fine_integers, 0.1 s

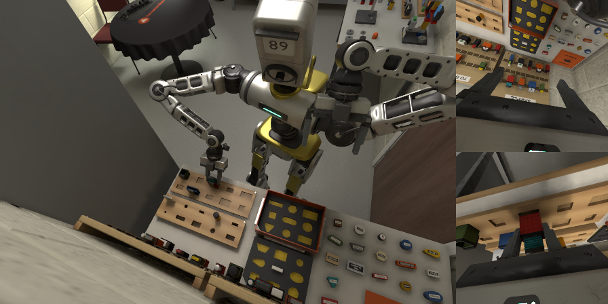R 357 -137 61, 47 16 -87, -32 95 0, 42. L 198 227 467, 49 21 -85, -40 92 0, 110. Base. Camera 565 285 969, -33 -43 -84, -64 76 -13
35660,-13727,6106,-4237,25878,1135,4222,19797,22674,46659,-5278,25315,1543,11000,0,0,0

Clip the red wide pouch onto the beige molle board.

38002,-13730,9707,-4247,25891,1123,3595,19774,22690,46635,-5279,25314,1540,11000,-1,1,2
